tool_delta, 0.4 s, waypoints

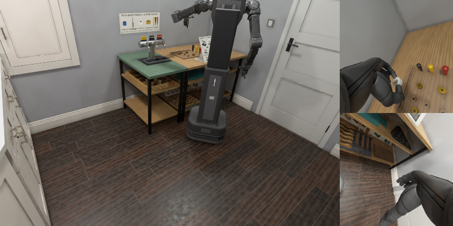R 841 794 2000, 16 98 -11, 11 10 99, 81, tips 13 -10 103, 18 89 104, 3 90 105, -11 90 102, -24 88 86. L 234 422 2537, 13 99 -1, -7 -1 -100, 8, tips 14 -24 91, 15 -53 92, 5 -37 55, -9 -35 49, -18 -34 44. Base. Camera 1515, 3 55 84, 100 -5 0

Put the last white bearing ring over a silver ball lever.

R500500500t500500500i500500500m500500500r500500500l500500500 L434549465497514482497t500499499i501504498m500499501r500500500l500500500 B500500500
